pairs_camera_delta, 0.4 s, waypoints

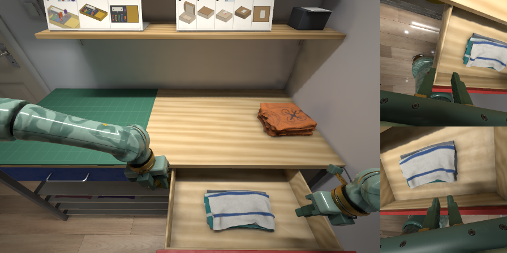R 341 259 484, -27 61 74, 96 18 20, 16. L -99 189 517, 20 73 65, 98 -15 -14, 32. Base. Head 0 43. Camera 1370, 0 -73 -68

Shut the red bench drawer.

R: position x=-12 y=+56 z=-23 rotation rx=+5.8 ry=+0.4 rz=-0.4 grip=-7 | L: position x=+0 y=+0 z=+0 | base forward=+0 left=+0 turn_left=+0.0 | head pan=+0.0 tilt=+0.1
